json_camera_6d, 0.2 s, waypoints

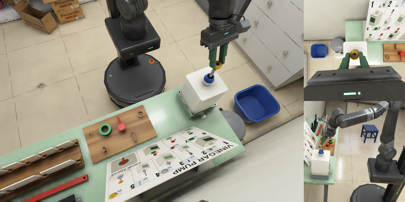R 224 -134 593, 17 73 66, -88 41 -22, 29. Camera 1546, 4 -43 -90
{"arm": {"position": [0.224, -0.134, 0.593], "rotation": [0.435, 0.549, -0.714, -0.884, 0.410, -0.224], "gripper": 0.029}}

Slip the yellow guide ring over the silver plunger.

{"arm": {"position": [0.224, -0.131, 0.600], "rotation": [0.436, 0.549, -0.713, -0.884, 0.410, -0.225], "gripper": 0.000}}
